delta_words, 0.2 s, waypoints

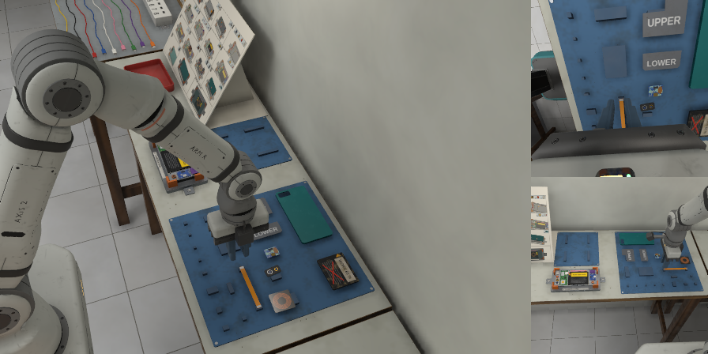R -38 910 682, -1 100 0, 93 1 38, 18. Camera 965, 1 71 70, 100 -2 0

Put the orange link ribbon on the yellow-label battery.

R right 19 down 7 near 40 tipaway 0
